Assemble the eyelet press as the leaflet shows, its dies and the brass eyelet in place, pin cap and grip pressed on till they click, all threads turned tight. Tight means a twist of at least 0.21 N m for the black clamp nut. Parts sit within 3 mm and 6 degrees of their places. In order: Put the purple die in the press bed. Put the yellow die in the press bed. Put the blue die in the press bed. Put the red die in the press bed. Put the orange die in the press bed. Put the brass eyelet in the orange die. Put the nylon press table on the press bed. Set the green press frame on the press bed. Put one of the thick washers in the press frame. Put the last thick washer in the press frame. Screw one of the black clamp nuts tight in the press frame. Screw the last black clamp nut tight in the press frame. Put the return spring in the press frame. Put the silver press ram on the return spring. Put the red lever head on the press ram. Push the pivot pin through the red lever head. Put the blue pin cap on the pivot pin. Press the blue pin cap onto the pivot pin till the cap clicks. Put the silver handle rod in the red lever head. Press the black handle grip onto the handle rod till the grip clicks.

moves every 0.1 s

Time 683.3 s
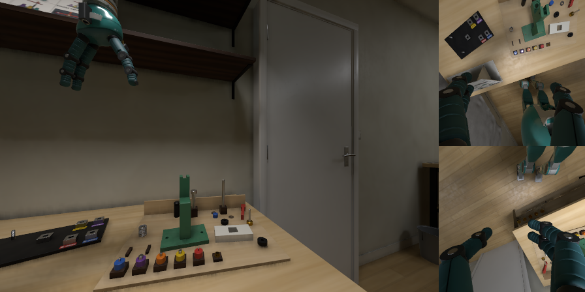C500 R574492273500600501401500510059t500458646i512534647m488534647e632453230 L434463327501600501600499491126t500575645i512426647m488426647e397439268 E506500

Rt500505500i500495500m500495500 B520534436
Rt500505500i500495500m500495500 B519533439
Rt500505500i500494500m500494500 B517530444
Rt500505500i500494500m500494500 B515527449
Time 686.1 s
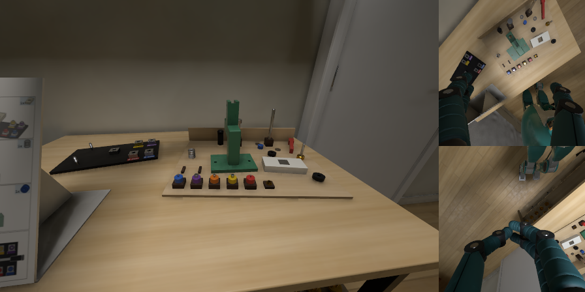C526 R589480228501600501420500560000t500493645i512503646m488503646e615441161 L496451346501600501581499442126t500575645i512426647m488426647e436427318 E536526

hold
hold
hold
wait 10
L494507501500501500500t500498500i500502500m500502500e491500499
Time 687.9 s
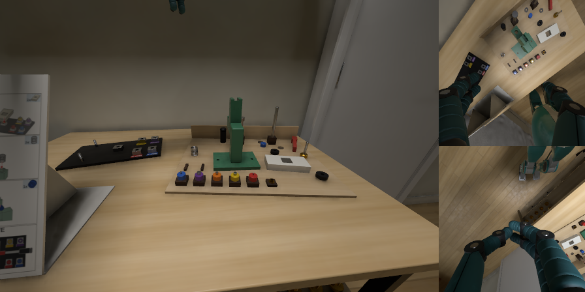C526 R589480227501600501420500560000t500493645i512503646m488503646e614441160 L485463349501600501575500434106t500562646i512439647m488439647e424428317 E537526

L461541509499507500500t500494500i500511500m500511500
L462540509499508500500t500495500i500511500m500511500
L462539509500508500500t500494500i500511500m500511500
L462539508500508500500t500493499i500511496m500511496
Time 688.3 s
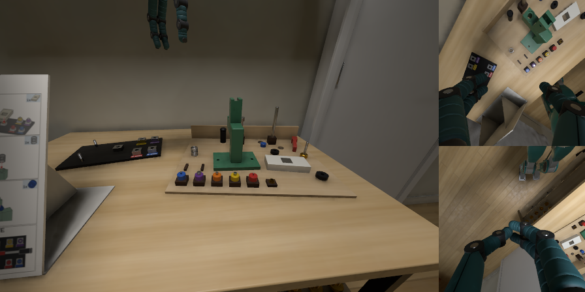C526 R589480228501600501420500560000t500493645i512503646m488503646e614441160 L469480353501600500567500426086t500555646i512452647m488452647e409436314 E537526

L462540508500508500500t500492499i500511492m500511492
L462540509500507500500t500492500i500512486m500512486
L462539509500507500500t500491497i500512487m500512487
L462538509500508500500t500491493i500504493m500504493
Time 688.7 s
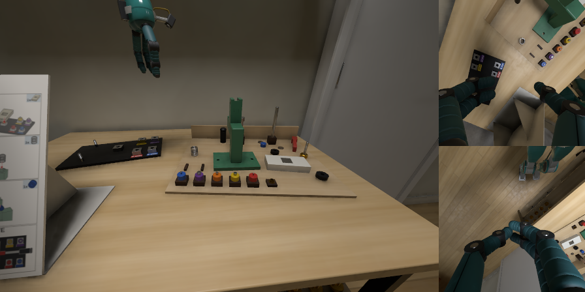C526 R589480228501600501420500560000t500493645i512503646m488503646e614441160 L452497357501600500558500419059t500545644i512468633m488468633e397441308 E537526

L462539509500508500500t500491490i500504496m500504496
L462540508500507500500t500488487
L462539508500507500500t500488495
L462539509500508500500t500502501
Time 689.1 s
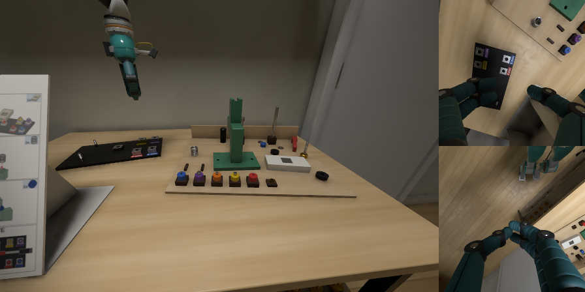C526 R589480228501600501420500560000t500493645i512503646m488503646e614441160 L436515360500600500549500413044t500531633i512470630m488470630e390443304 E537526

L462539509500508500500t500502499i500501500m500501500
L462539509501507500500t500501495
L461540509501507500500t500496495
L462539508500507500500t500498499i500502500m500502500
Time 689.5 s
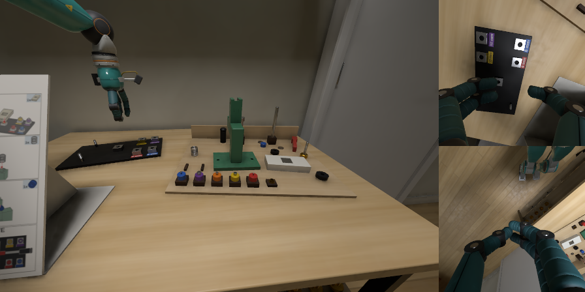C526 R589480228501600501420500560000t500493645i512503646m488503646e614441160 L419532364500600500538500408044t500532630i512471630m488471630e388445302 E537526

L463539508500508500500t500493499i500507498m500507498
L468538508501507500500t500499499i500499500m500499500
L474537506501505501500t500496498i500501500m500501500
L484529503500503501500t500501500i500496501m500496501
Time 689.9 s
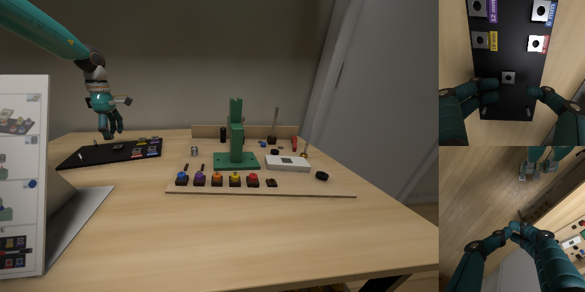C526 R589480228501600501420500560000t500493645i512503646m488503646e614441160 L406548367500600500530500405038t500528629i512473630m488473630e390450305 E537526

L494519501e507505506
L499509500
Lt500501500
hold
hold
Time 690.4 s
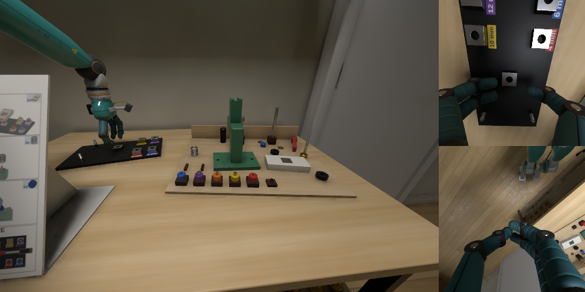C526 R589480228501600501420500560000t500493645i512503646m488503646e614441160 L406552367500600500529500404042t500530629i512471630m488471630e391451307 E537526

hold
L498504501
L496510501501500499500
L495517501
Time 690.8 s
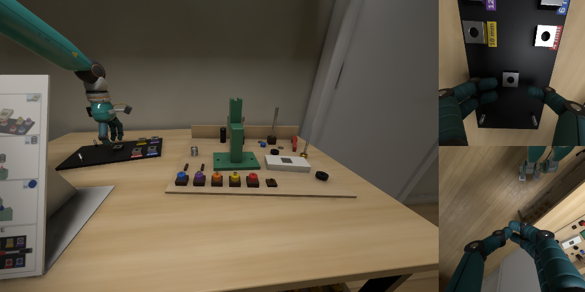C526 R589480228501600501420500560000t500493645i512503646m488503646e614441160 L405554368500600500529500404042t500530629i512471630m488471630e392452308 E537526

L495520501
L497516501
L499510500
L500504500
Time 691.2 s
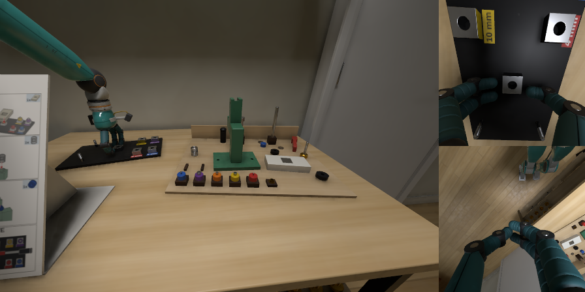C526 R589480228501600501420500560000t500493645i512503646m488503646e614441160 L404561368500600500529500404042t500530629i512471630m488471630e393456310 E537526

hold
L500500500
Lt500495500i500504500m500504500
Lt500494500i500505500m500505500
Lt500495500
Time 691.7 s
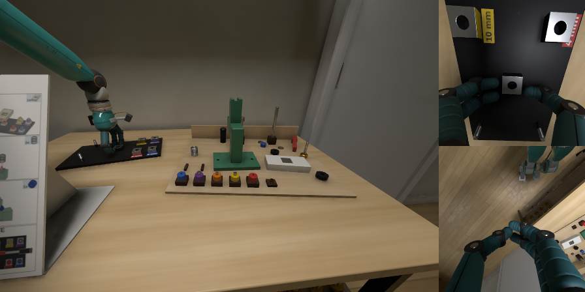C526 R589480228501600501420500560000t500493645i512503646m488503646e614441160 L404561368500600501529500404034t500525629i512474630m488474630e393456310 E537526

Li500505500m500505500
Lt500499500i500505500m500505500
Lt500499500i500505500m500505500
Lt500498500i500505500m500505500
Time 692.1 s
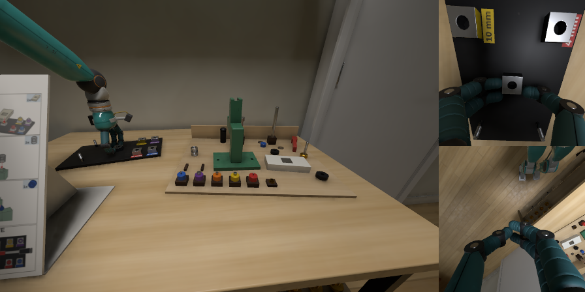C526 R589480228501600501420500560000t500493645i512503646m488503646e614441160 L404561368500600501529500404027t500524629i512479631m488480630e393456310 E537526

Lt500497500i500499500m500505500
Lt500496500i500499500m500505500
Lt500501500m500505500
Lm500505500
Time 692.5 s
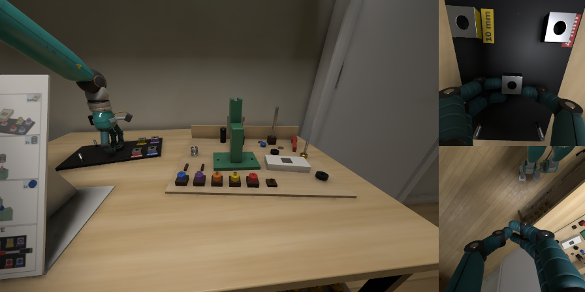C526 R589480228501600501420500560000t500493645i512503646m488503646e614441160 L404561368500600501529500404023t500522630i512478631m488485630e393456310 E537526

Lm500505500
Lm500505500
Lm500505500
Lm500505500
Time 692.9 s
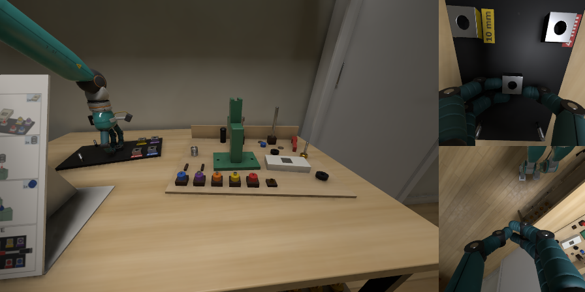C526 R589480228501600501420500560000t500493645i512503646m488503646e614441160 L404561368500600501529500404022t500524630i512478631m488491630e393456310 E537526

Lm500505500
Lt500497500i500501500m500500499
Lt500490497i500506498m500504498
Lt500495500i500504500m500502500
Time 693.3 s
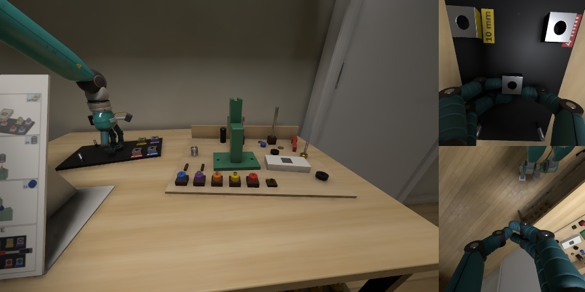C526 R589480228501600501420500560000t500493645i512503646m488503646e614441160 L404561368500600500529500404016t500520629i512479631m488494629e393456310 E537526

Lt500496499i500502499m500501500
Lt500491496i500508497m500504498
Lt500485491i500513494m500509494
Lt500483490i500515493m500510493
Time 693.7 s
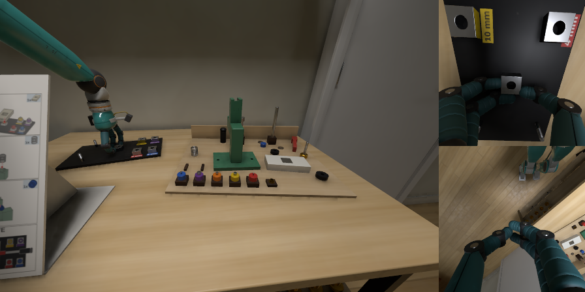C526 R589480228501600501420500560000t500493645i512503646m488503646e614441160 L404561367500600500530500404011t500518629i512479631m488500626e393456310 E537526

Lt500483490i500517492m500509495
Lm500505498
hold
Li500518492
Lt500484491m500501500
L499501502t500485492i500517493m500500501
L500502502t500486492i500516493m500499501
L502502502t500487493i500515494
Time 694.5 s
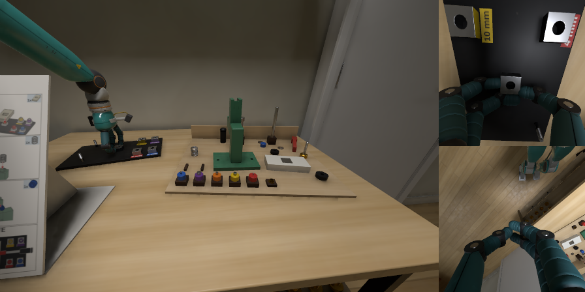C526 R589480228501600501420500560000t500493645i512503646m488503646e614441160 L404561367500600501530501405008t500517629i512479631m488505625e393456310 E537526

L505502501t500488493i500514494m500499501
L512502500t500489494m500499501
L520502499
L529502498
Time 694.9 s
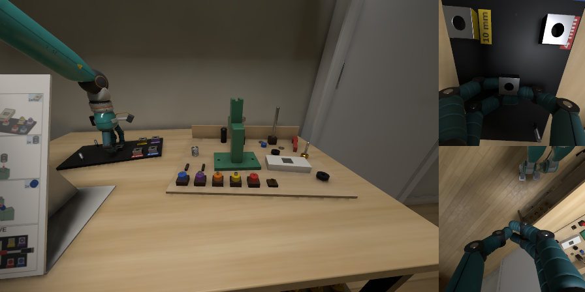C526 R589480228501600501420500560000t500493645i512503646m488503646e614441160 L405561367499600501531501405008t500515628i512476631m488503626e394455310 E537526

L538502497t500490494i500515495
L546502496
L552502496t500491495i500518494m500503499
L555502496t500492495m500504498
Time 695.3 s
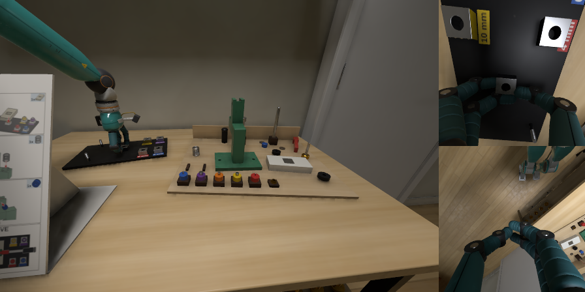C526 R589480228501600501420500560000t500493645i512503646m488503646e615441160 L412561366498600501533502406008t500512627i512472632m488500627e395455310 E537526

L502499500500500500500i500521493m500505497 B500500500
L490499502500500501500
Lt500489493m500504498
Lt500486491i500516493
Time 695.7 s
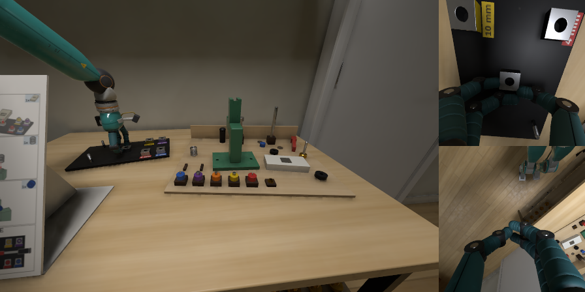C526 R589480228500600501420500560000t500493645i512503646m488503646e614441160 L411560365498600501534502406008t500515629i512477632m488504625e393455310 E537526

Li500516494
Lt500490494i500511496
L495500501t500497498i500504499m500500499
L495498501t500501500i500499500m500499500
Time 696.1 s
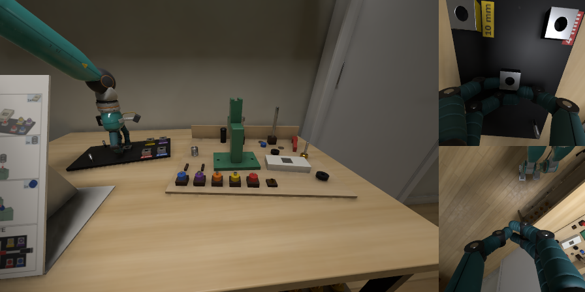C526 R589480228500600501420500560000t500493645i512503646m488503646e614441160 L411560366498600501533502406008t500516629i512477632m488504625e394455310 E537526

L495494501t500502500i500498500m500497500
L498488501t500503500i500496500m500496501
L501482500t500505500i500495500m500492501
L501479500t500511501i500490502m500481503
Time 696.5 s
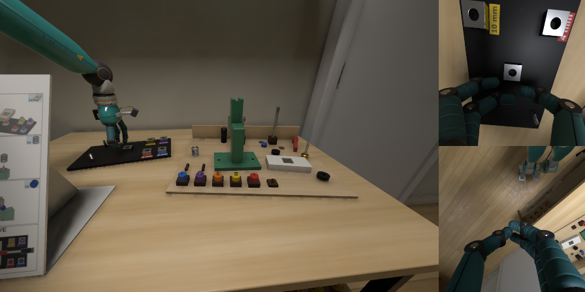C526 R589480228501600501420500560000t500493645i512503646m488503646e614441160 L410554366498600502533502406017t500520629i512473632m488499626e392453308 E537526

L500482499t500509501i500494499m500476504
L500487499i500499498m500479504
L500493501i500504497
Li500506499
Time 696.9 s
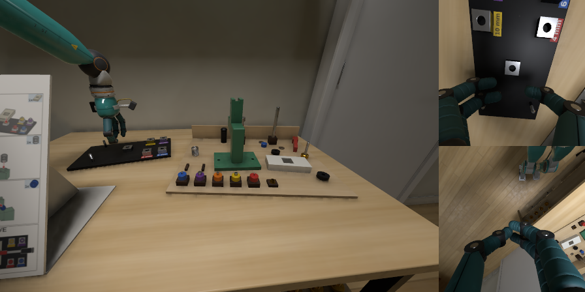C526 R589480228501600501420500560000t500493645i512503646m488503646e614441160 L410549366498600502533502406037t500528630i512470631m488476630e390450306 E537526

Lt500500499m500497501
hold
Lm500499500
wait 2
L508500495t500499500
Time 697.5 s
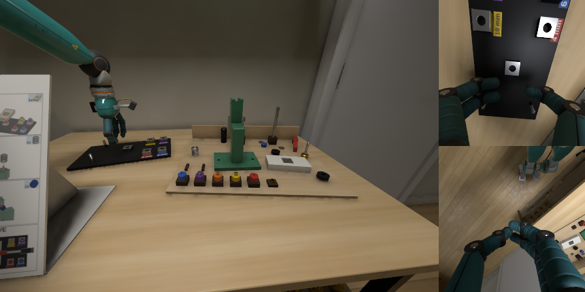C526 R589480228501600501420500560000t500493645i512503646m488503646e614441160 L410549366498600501533502406036t500528629i512474631m488474631e391450306 E537526

L518499490500501500500t500497499i500503499m500503499
L532498483500502500500t500497500i500502500m500502500
L542498477500502500500t500497499i500503499m500503499
L548497474500502499500t500499501i500501501m500501501
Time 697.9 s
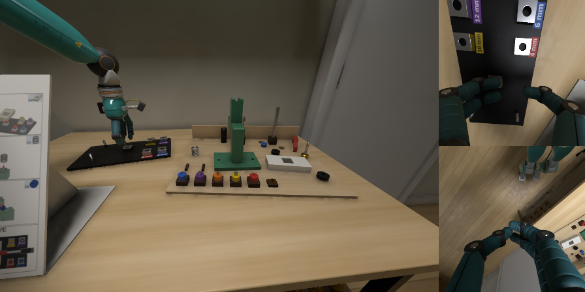C526 R589480228501600501420500560000t500493645i512503646m488503646e614441160 L423549359498600502531502405031t500525629i512476630m488476630e391449306 E537526

L549498473499502499500t500498499i500503499m500502499
L549498473499502500500t500502500i500500501m500500501
L549498473499502500500t500500501e514501512
L549497473499502499500t500501501i500499500e517500514
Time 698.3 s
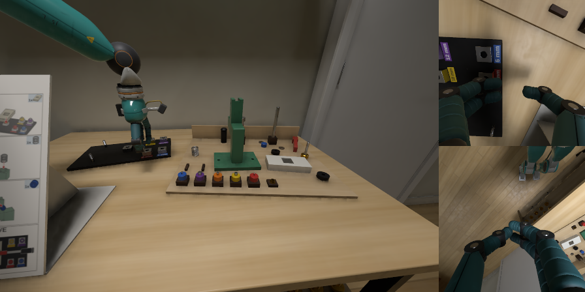C526 R589481227501600501420500560000t500493645i512503646m488503646e614441160 L444548347498600501528501404031t500525629i512477631m488477631e394450309 E537526

L549498473499502499500
L548500472499502500500
L549495475500502499500
L548498473500502499500
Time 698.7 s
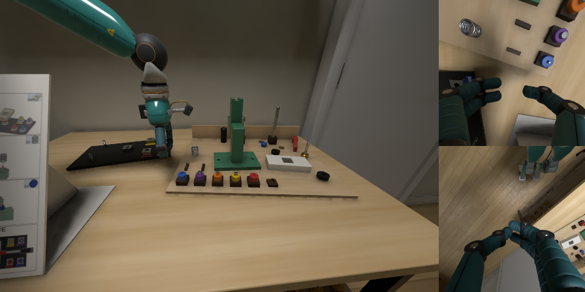C526 R589480228501600501420500560000t500493645i512503646m488503646e614441160 L466547336499600500525501403031t500525629i512477630m488477631e404451316 E537526

L548500474500502499500
L545502476499502500500e537506517
L538506479499502500500
L523511487
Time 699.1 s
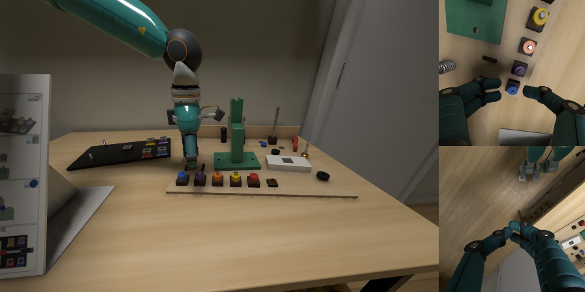C526 R589480228501600501420500560000t500493645i512503646m488503646e614441160 L485548325499600500523500403031t500525629i512477630m488477631e419455323 E537526

L509514495
L501509499
L500503500
hold
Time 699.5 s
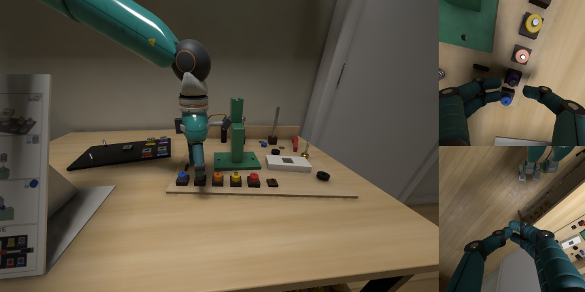C526 R589480228501600501420500560000t500493645i512503646m488503646e614441160 L487551324500600500522500403031t500525629i512477630m488477631e422457324 E537526

hold
hold
L500504499
L501508499
L502512499500499499500
